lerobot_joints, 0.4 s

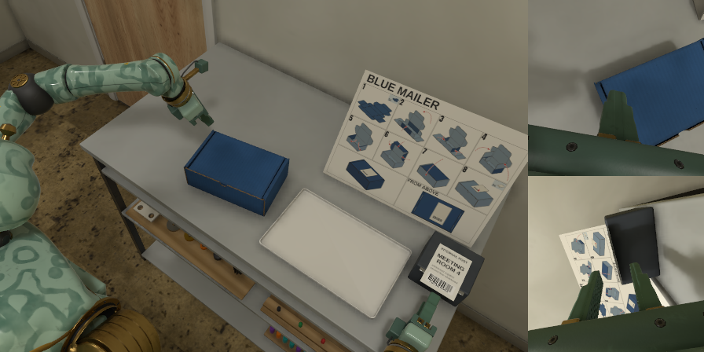R joints 168 121 -142 88 -58 19 -158, 551 -668 858, 99 -11 -9, -9 1 -100, 35. L joints 119 11 -86 72 109 -88 59, 689 -14 936, 41 -25 -88, -50 -86 1, 0. Torso joints 141. Base. Camera 99 -513 1701, 53 29 -80, 51 -86 2
{"right_j1.pos": 168.5, "right_j2.pos": 120.8, "right_j3.pos": -141.8, "right_j4.pos": 87.6, "right_j5.pos": -58.4, "right_j6.pos": 18.7, "right_j7.pos": -157.5, "right_grip.pos": 32, "left_j1.pos": 119.2, "left_j2.pos": 11.4, "left_j3.pos": -85.8, "left_j4.pos": 72.5, "left_j5.pos": 108.7, "left_j6.pos": -88.4, "left_j7.pos": 58.9, "left_grip.pos": 0, "t1.pos": 141.3, "forward.pos": 0.0, "left.pos": 0.0, "turn_left.pos": 0.0}

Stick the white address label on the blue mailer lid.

{"right_j1.pos": 167.3, "right_j2.pos": 118.9, "right_j3.pos": -142.2, "right_j4.pos": 87.4, "right_j5.pos": -58.3, "right_j6.pos": 17.6, "right_j7.pos": -155.4, "right_grip.pos": 32, "left_j1.pos": 119.1, "left_j2.pos": 11.4, "left_j3.pos": -85.8, "left_j4.pos": 72.5, "left_j5.pos": 108.7, "left_j6.pos": -88.4, "left_j7.pos": 58.9, "left_grip.pos": 0, "t1.pos": 141.3, "forward.pos": -0.1, "left.pos": 0.1, "turn_left.pos": 0.0}
